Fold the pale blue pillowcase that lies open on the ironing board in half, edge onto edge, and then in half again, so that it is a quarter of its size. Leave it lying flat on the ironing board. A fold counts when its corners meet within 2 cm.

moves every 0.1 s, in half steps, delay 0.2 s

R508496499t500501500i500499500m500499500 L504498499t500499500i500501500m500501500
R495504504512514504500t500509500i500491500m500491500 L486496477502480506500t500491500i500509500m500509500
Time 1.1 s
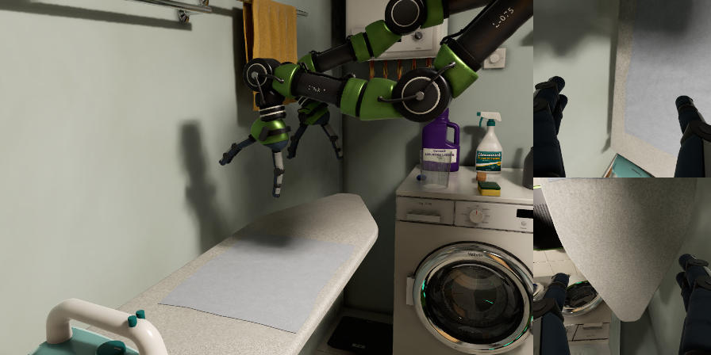C513 R534558588500600500410500543126t500425646i512574647m488574647e595466576 L490558524457588521579548462126t500575645i512426647m488426647e578513483

R474514511532536513500t500512500i500488500m500488500 L459496442504446513500t500488500i500512500m500512500
R460520513546554518500t500511500i500489500m500489500 L440494410506420519500t500489500i500511500m500511500
R456518513549566521500t500510499i500490499m500490499 L436494393509406520500t500489500i500511500m500511500
R458514508546570523500t500511500i500489500m500489500e519578468 L442494384511402520500t500489500i500511500m500511500
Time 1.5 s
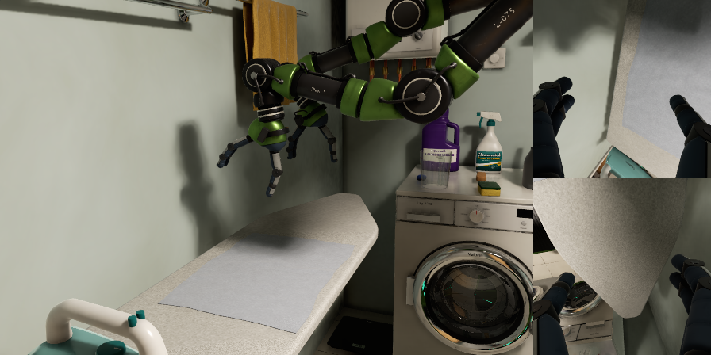C513 R531560589498600509415493552112t500435646i512563647m488563647e595467576 L486558519451586514582552476112t500565646i512436647m488436647e578513481

R463510502542576526500t500511500i500489500m500489500e527592468 L452496381515398518500t500489500i500511500m500511500
R473508494539580527500t500512500i500488500m500488500 L463496377516394516500t500489500i500511500m500511500
R478504486534584531500t500511500i500489500m500489500 L474498378520390514500t500489500i500511500m500511500
R486502477527586531500t500511500i500489500m500489500 L484500379523390511500t500489500i500511500m500511500
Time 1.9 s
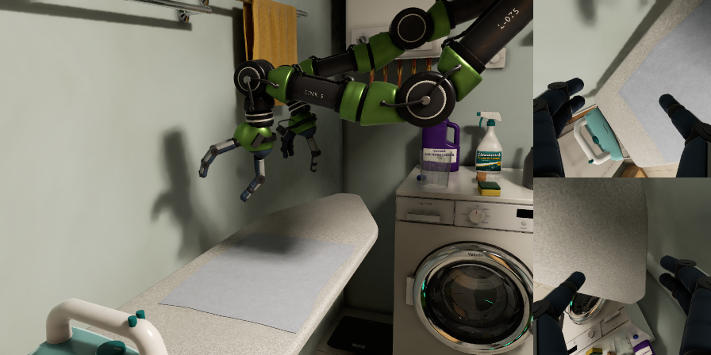C513 R522563591496592539448465577083t500449646i512549647m488549647e598480569 L475558498441579486574560530084t500551646i512450647m488450647e577515474

R490502465520588533500t500511500i500488500m500488500 L495504384527390510500t500489500i500511500m500511500
R494500456513590533500t500512500i500488500m500488500 L503506389528390509500t500489500i500512500m500512500
R499502446505590534500t500512500i500489500m500489500 L510508398530390507500t500488500i500512500m500512500
R500502437499590534500t500508499i500494499m500494499 L517510408534390506500t500493499i500505499m500505499
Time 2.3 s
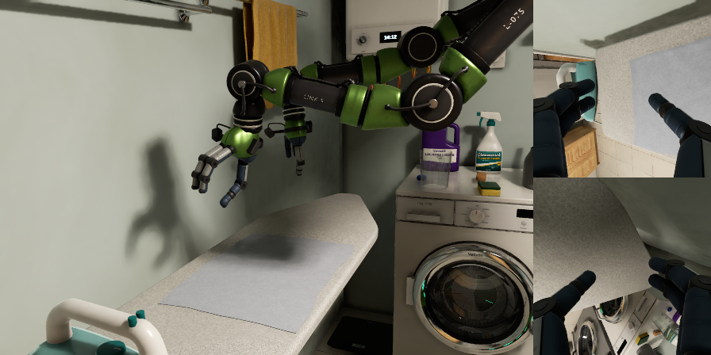C513 R520564588502586551489449586059t500461646i512537647m488537647e601488565 L473558480451580465543557570061t500540646i512461647m488461647e577515469

R503504427493590534500t500502500i500498500m500498500 L521512417537390504500t500498500i500502500m500502500
R502504419484590535500t500508498i500494499m500494499 L524512428541392503500t500493498i500505499m500505499
R501502409478588535500t500518495i500486497m500486497 L523512437546394504500t500482495i500514497m500514497
R498500401470586536500t500502500i500498500m500498500 L521510449549394502500t500498500i500502500m500502500
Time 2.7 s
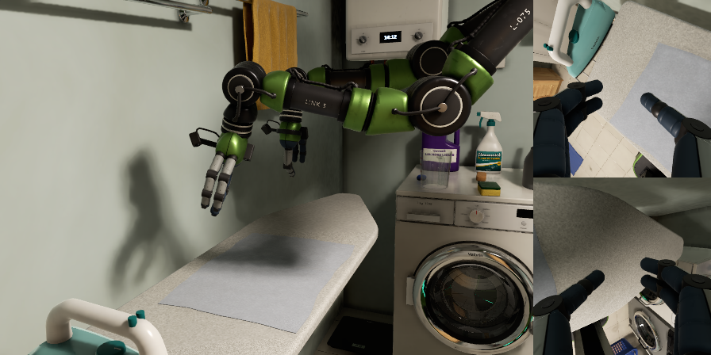C513 R519564577511587548541452578043t500470645i512530647m488530647e606497560 L475560465473586457491542590045t500531646i512469647m488469647e577517463

R498496393463582536500t500494502i500503501m500503501 L517508456551396502500
R496492389457580536500 L514504466555398500500t500509503
R495484384450578534500t500495501 L507500472558400502500
R494480394453566529500 L504496480553412501500t500502500
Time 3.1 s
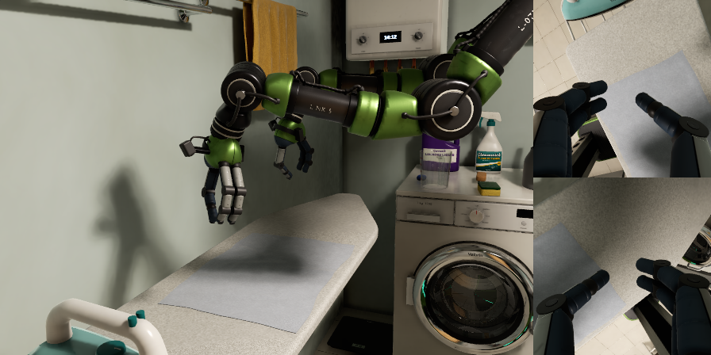C513 R518565561511596527580475554035t500474645i512526646m488526646e612505556 L478562456494596473439518577036t500526645i512473646m488473646e578518457

R495484428467544520500 L502496489536440501500
hold
R501496489
hold
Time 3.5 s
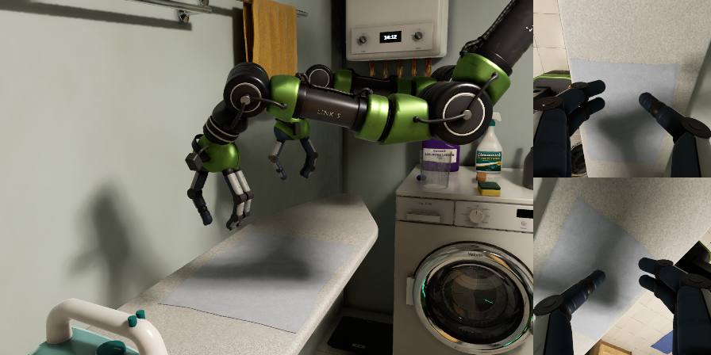C513 R516562545501600502596498527039t500471646i512528647m488528647e619512552 L479563454501600498411502546040t500529645i512472646m488472646e580519452

hold
hold
hold
R506498500 L504496501
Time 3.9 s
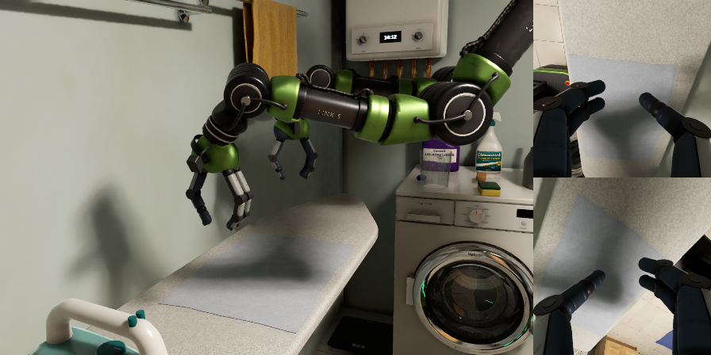C513 R516562544501600501597499525039t500471646i512528647m488528647e619513552 L478563454501600499410501543040t500529645i512472646m488472646e580519452

R509498501 L506494500
hold
hold
hold
hold
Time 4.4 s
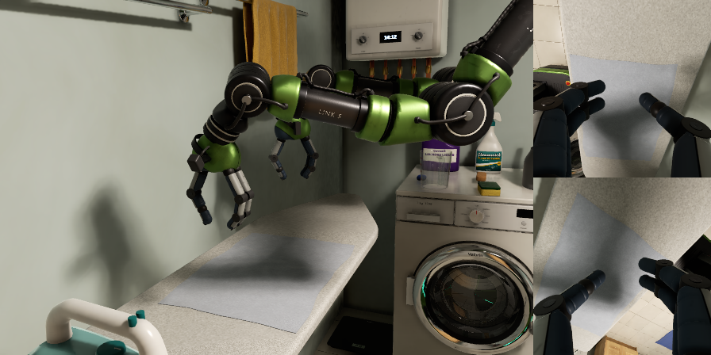C513 R516562544501600501597499525039t500471646i512528647m488528647e620513552 L479562454501600499410501543040t500529645i512472646m488472646e580519452

hold
R503504501e494502502 L504504501e498506501
R503516501e494514502 L504516501e498518501
R503532501e496532501 L505534503e498534501
R503548501e496544501 L503548501e498546501
R503562501e496552501 L503562501e498554501
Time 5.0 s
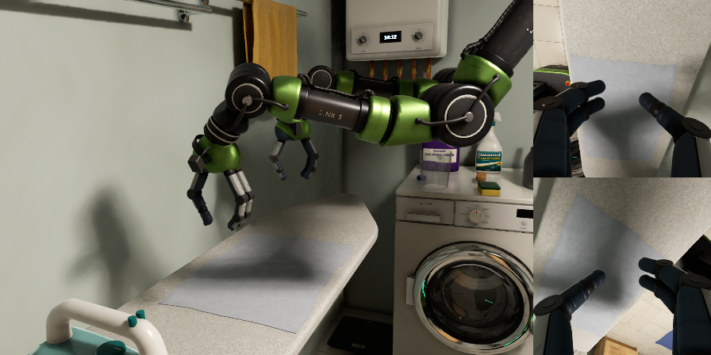C513 R517563544501600501597499525039t500471646i512528647m488528647e620514552 L479563454501600499410501543040t500529645i512472646m488472646e580520452

R504568501e496554501 L503568501e498556501
R504564501e496554501 L503564501e498556501
R504558501e496554501 L503558501e498554501
R503554501e496552501 L503554501e497554499
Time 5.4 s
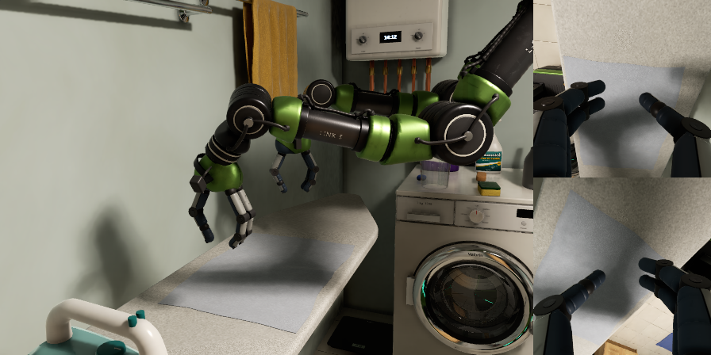C513 R516572544501600501597499525039t500471646i512528647m488528647e620522552 L479573454501600499410501543040t500529645i512472646m488472646e580529452

R503554501e496552501 L504552501e497554499
R503552501e496552501 L503550501e496554499
R503552501e496552501 L503552501e497554499
R503552501e496552501 L503552501e496554499
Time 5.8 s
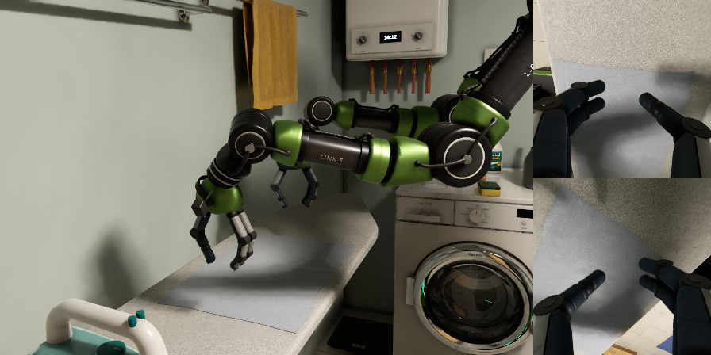C513 R517583544501600501597499525039t500471646i512528647m488528647e620534552 L479583454501600499410501543040t500529645i512472646m488472646e580540452

R503554501e496552501 L503554501e498554501
R504554501e496552501 L503552501e498554501
R504548501e496552501 L503546501e496554499
R504534501e496546499 L503534501e496546499
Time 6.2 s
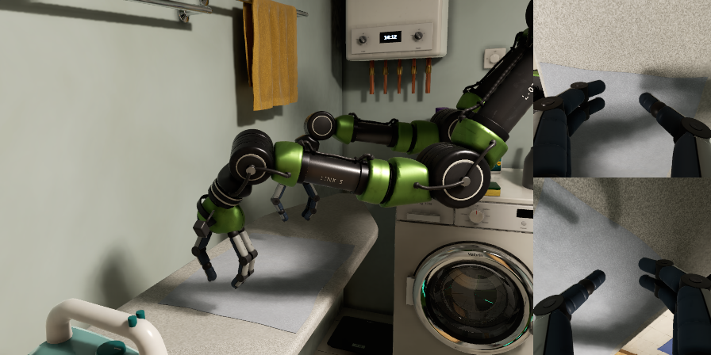C513 R517591544501600501597499525039t500471646i512528647m488528647e620541552 L479591454501600499410501543040t500529645i512472646m488472646e580547452

R503518501
hold
hold
hold
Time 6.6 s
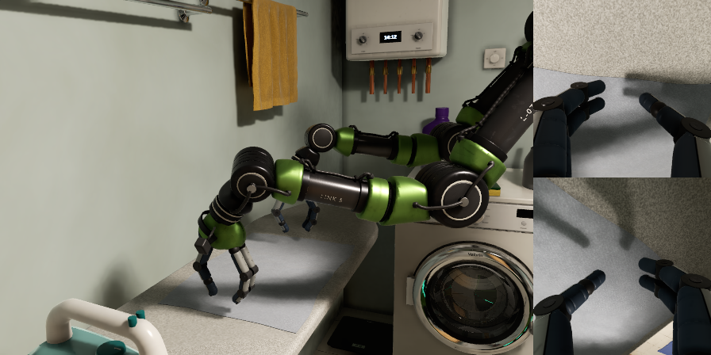C513 R517598544501600501597499525039t500471646i512528647m488528647e620549552 L479598454501600499410501543040t500529645i512472646m488472646e580555452

R501514510498504501500 L502514506
R498528518497506499500 L499526511
R496540518497508499500 L500536513
R498538513 L501536508
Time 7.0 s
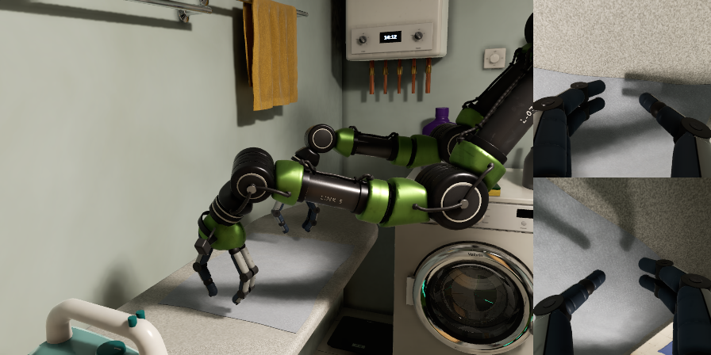C513 R517598544501600501597499525039t500471646i512528647m488528647e620549552 L479598454501600499410501543040t500529645i512472646m488472646e580555452

R502528506 L501526504501500502500
L503514501
hold
hold
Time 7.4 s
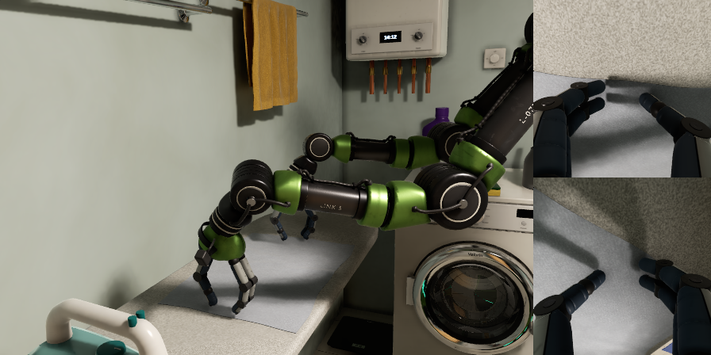C513 R516604547501600499598499521039t500471646i512528647m488528647e619549553 L478604455501600499410501544040t500529645i512472646m488472646e580555452

hold
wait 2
R503498501
R501498502 L503498501
hold
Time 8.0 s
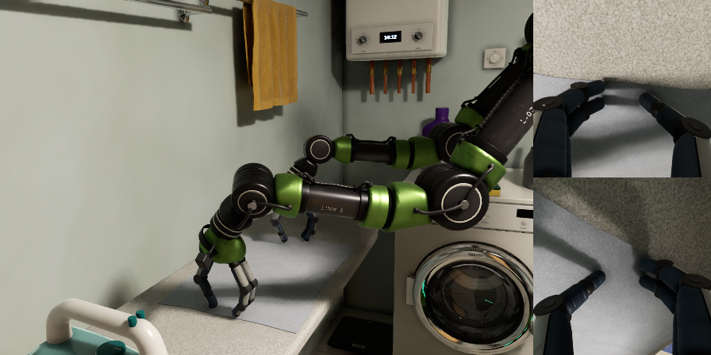C513 R516605547501600500598499521039t500471646i512528647m488528647e619549553 L478605455501600500410501543040t500529645i512472646m488472646e581556452

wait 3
R503500501 L503498501
R503504501 L503502501
R503506501 L503506501
R504508501 L503510501
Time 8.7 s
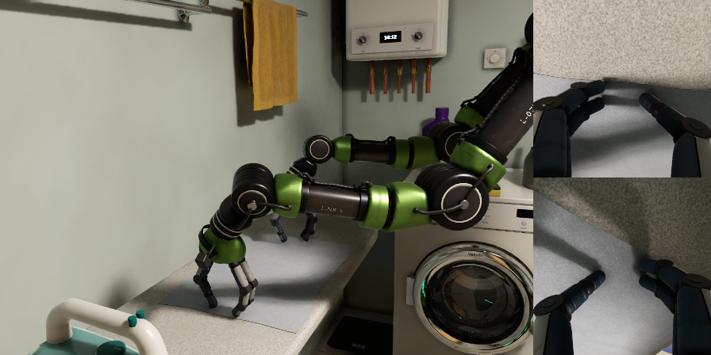C513 R515605547501600500598499521039t500471646i512528647m488528647e619548553 L478605455501600500410501543040t500529645i512472646m488472646e581556452

R504506501
R504508501
L503506501
hold
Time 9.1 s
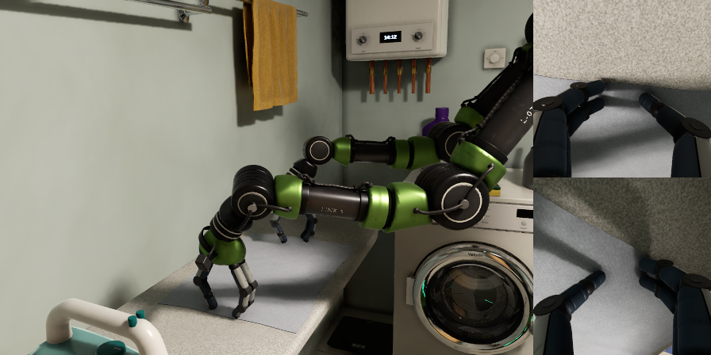C513 R515606547501600500598499521039t500471646i512528646m488528647e619548553 L478606456500600500410500543040t500529645i512472646m488472646e580555452

hold
R503506501501500497500t500499500 L503506501499500498500t500500501
R503508501501500496500 L503508501498500494500
R503508501503500495500m500501500 L503508501497500492500
R504508501501500496500i500501500
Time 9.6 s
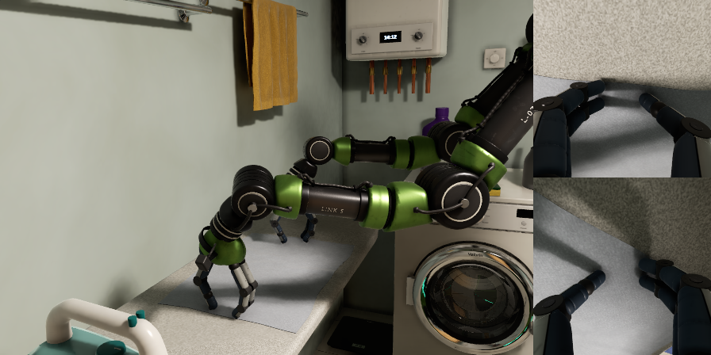C513 R515606547501600500598499521039t500471645i512528646m488528647e619548553 L478606456500600500410501543040t500529645i512472646m488472646e580555452

hold
R504508501
hold
Lt500502500
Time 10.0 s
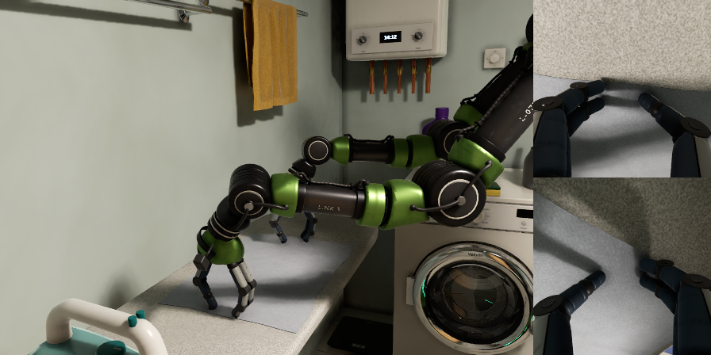C513 R515606547503600500598497521040t500471645i512528646m488528647e618547553 L478606456502600499410503543039t500528645i512472646m488472646e579554452

Rt500502501i500497500m500496500 Lt500496500i500504500m500504500
Rt500504501i500496500m500495500 Li500505500m500505500
Rm500495500
Rt500505500i500496500m500495500 Lt500501500i500505500m500505500
Rt500505500i500496500m500495500 Li500505500m500505500
Rt500505500i500496500m500495500 Li500505500m500505500
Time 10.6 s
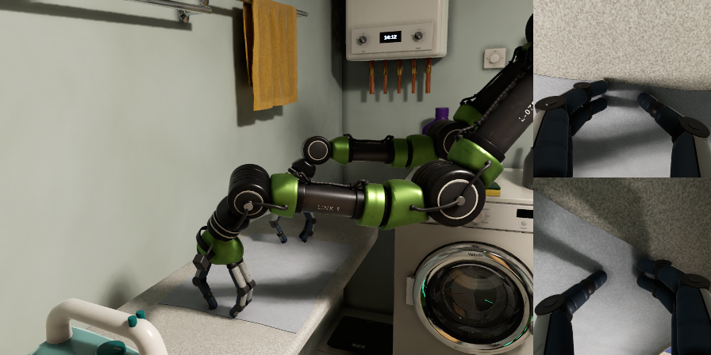C513 R515606547502600500598498521034t500473646i512525646m488524647e617547553 L478606456502600499410502543034t500527645i512476646m488476646e579554452

Rt500505500i500496500m500495500 L506508500i500505500m500505500
Rt500505500i500496500m500495500 Li500505500m500505500
Rt500506500i500496500m500495500 Li500505500m500505500
Ri500496500m500495500 Li500505500m500505500
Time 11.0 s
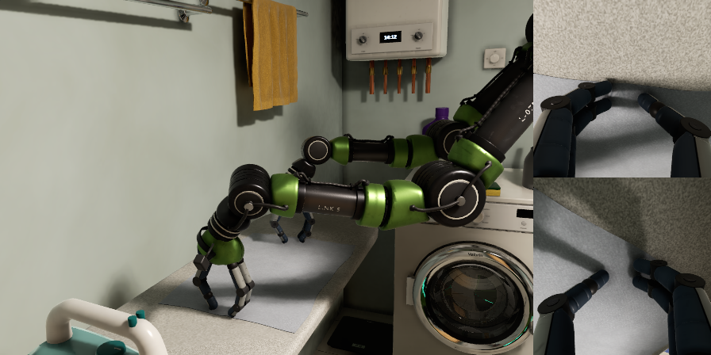C513 R515606547502600500598498521027t500476646i512521646m488519647e618547553 L478606456503600499410503544030t500527645i512480647m488481646e579554452

R507510502t500506500i500496500m500495500 Li500505500m500505500
Rt500506499i500496500m500495500 Li500506500m500505500
Rt500506499i500496500m500495500 Li500506500m500505500
Rt500506499i500496500m500495500 Li500506500m500505500
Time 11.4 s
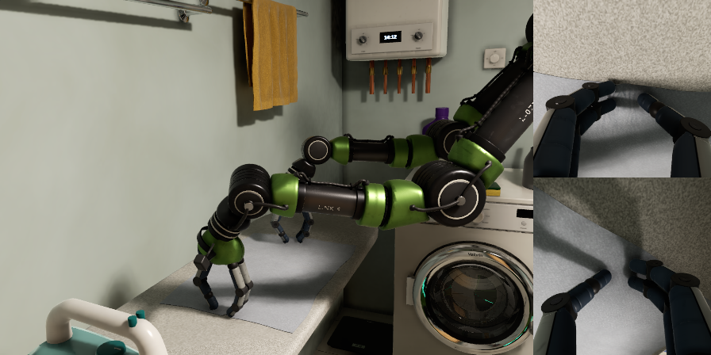C513 R515606546502600500598498521019t500479646i512516646m488513647e617547553 L478606456503600499410503544025t500527645i512484647m488487647e579554452

Ri500496500m500495500 Li500501500m500505500
Rt500505500i500496500m500494500 Lm500505500
Rt500505500i500495500m500494500 L502508499i500500499m500505500
Rt500505500i500495500m500494499 Lm500505500
